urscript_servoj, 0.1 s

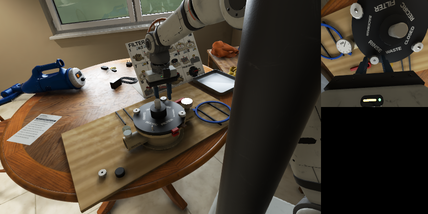R joints -66 30 88 0 62 -168, 295 526 129, -1 0 -100, -80 59 1, 39. Torso joints 355. Base. Camera -214 145 529, 64 51 -57, 56 -82 -10
servoj([-1.1479, 0.5212, 1.5398, 0.0075, 1.0832, -2.9309])
rq_move(165)
set_torso([0.355])
set_base([0.000, 0.000, 0.0000])

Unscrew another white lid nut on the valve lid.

servoj([-1.1467, 0.5189, 1.5430, 0.0106, 1.0778, -2.9368])
rq_move(161)
set_base([0.000, 0.000, 0.0001])
